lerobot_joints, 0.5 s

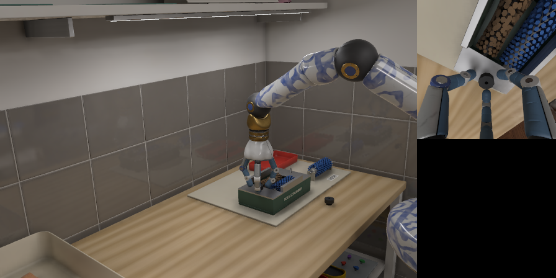R joints -32 50 -32 79 29 58 170, 603 120 85, 1 1 -100, -100 -7 -1, 44, tips 0 -30 146, 26 15 146, -25 15 146. Torso joints 525. Base. Camera -127 1042 586, 69 -67 -28, -71 -70 -4
{"j1.pos": -31.8, "j2.pos": 50.2, "j3.pos": -32.0, "j4.pos": 79.1, "j5.pos": 29.0, "j6.pos": 58.3, "j7.pos": 170.1, "grip.pos": 31, "thumb_x.pos": 0.0, "thumb_y.pos": -30.1, "thumb_z.pos": 146.2, "index_x.pos": 25.8, "index_y.pos": 15.2, "index_z.pos": 146.1, "middle_x.pos": -25.4, "middle_y.pos": 14.7, "middle_z.pos": 146.2, "t1.pos": 525.1, "forward.pos": 0.0, "left.pos": 0.0, "turn_left.pos": 0.0}

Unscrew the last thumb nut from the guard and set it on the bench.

{"j1.pos": -31.5, "j2.pos": 49.9, "j3.pos": -31.2, "j4.pos": 79.2, "j5.pos": 27.7, "j6.pos": 57.8, "j7.pos": 165.9, "grip.pos": 8, "thumb_x.pos": 0.0, "thumb_y.pos": -15.4, "thumb_z.pos": 144.4, "index_x.pos": 11.2, "index_y.pos": 6.9, "index_z.pos": 142.9, "middle_x.pos": -10.6, "middle_y.pos": 6.3, "middle_z.pos": 143.0, "t1.pos": 525.1, "forward.pos": -0.1, "left.pos": 0.0, "turn_left.pos": 0.0}
